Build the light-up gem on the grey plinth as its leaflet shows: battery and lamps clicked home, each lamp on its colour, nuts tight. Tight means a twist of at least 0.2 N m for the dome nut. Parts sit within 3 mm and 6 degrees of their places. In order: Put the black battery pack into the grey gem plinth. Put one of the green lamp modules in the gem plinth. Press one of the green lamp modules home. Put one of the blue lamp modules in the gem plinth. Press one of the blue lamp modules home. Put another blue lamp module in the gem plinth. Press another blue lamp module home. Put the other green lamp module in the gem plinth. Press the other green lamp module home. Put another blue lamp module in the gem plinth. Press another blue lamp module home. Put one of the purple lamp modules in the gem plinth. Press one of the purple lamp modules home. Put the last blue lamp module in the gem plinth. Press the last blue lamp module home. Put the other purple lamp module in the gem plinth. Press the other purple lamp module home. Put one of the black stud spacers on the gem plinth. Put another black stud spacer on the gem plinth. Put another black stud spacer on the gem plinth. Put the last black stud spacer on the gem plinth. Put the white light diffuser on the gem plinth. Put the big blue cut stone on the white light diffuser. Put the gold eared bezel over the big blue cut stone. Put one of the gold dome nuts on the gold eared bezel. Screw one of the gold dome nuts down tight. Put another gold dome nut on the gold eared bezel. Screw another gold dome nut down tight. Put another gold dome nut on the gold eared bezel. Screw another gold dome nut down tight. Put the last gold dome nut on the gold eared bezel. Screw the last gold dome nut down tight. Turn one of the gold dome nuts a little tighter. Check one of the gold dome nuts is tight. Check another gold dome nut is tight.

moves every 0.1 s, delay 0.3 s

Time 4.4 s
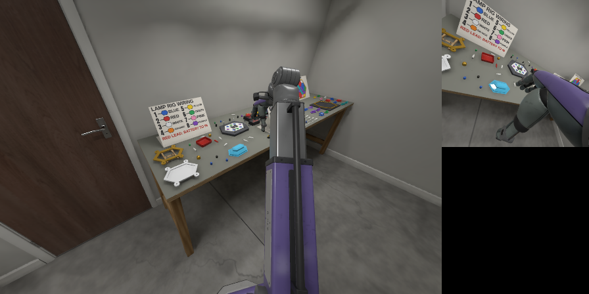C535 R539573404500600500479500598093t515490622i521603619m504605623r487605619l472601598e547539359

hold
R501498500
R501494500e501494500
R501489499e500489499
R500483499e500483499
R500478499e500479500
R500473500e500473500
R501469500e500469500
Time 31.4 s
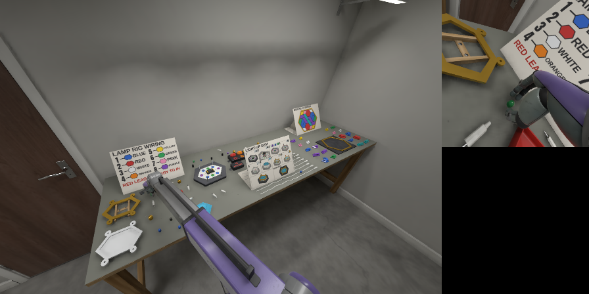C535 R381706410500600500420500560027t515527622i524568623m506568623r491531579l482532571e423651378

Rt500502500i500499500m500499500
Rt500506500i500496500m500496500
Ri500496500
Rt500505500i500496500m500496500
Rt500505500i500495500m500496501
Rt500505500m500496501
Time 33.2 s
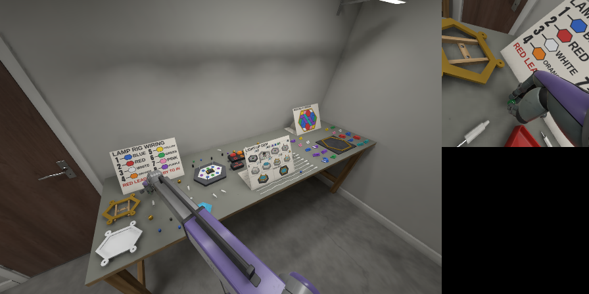C535 R381702410500600500418500557006t515538621i523559622m507559623r492530573l484530564e423649379

R512485499500482500500t501511496i500496499m499494497r500499496
R512486499500482500500m500494497r500499496
R511487499500484500500t501512496i500495499r500500496l500501499
R509490498499487500500l500501499
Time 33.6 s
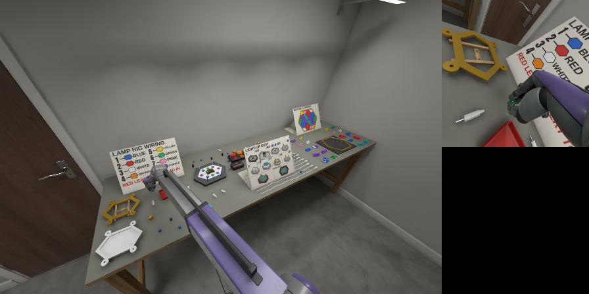C535 R385695409500600500407500538006t515538622i523558622m506559623r492528569l484530560e429642383

R506492499499492500500t500509497i499496499l500501499
Rt500507497i499497499m500496498r500500497
R502497499500499500500r500501498
Rm500496499
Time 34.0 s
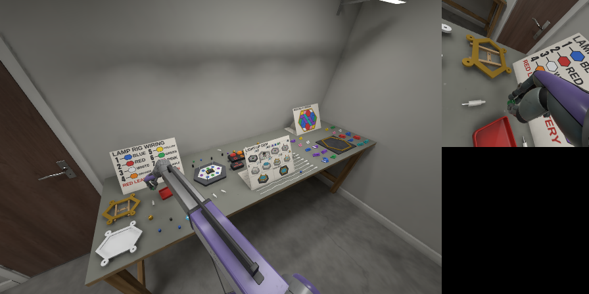C535 R389691409500600500402500518005t515538622i524558622m506558623r492528566l483531558e433638387

Rr499501498
hold
B502497500
B506489498
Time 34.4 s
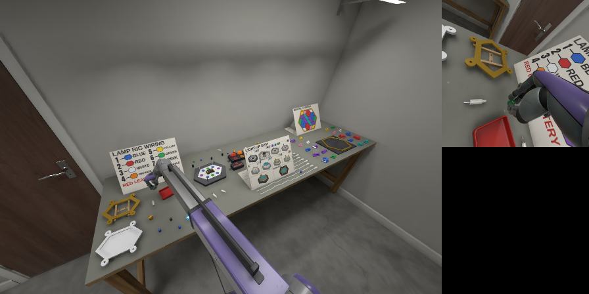C535 R389690409500600500401500516005t515538622i524558622m506559623r492529565l483531557e433637388

B511477496
B517466494
B523457492
B527449490
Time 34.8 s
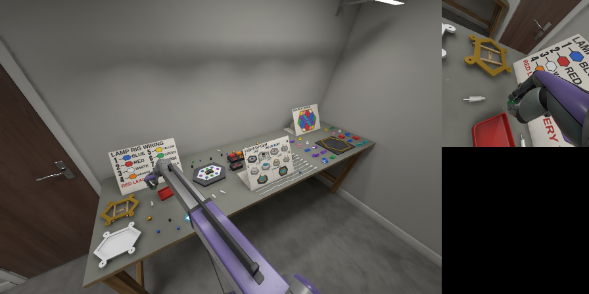C535 R390690409500600500401500517005t515538622i524558622m506559623r492529564l483531557e433637388

B529444489
R501499500 B529442489
B529443490
B527446490
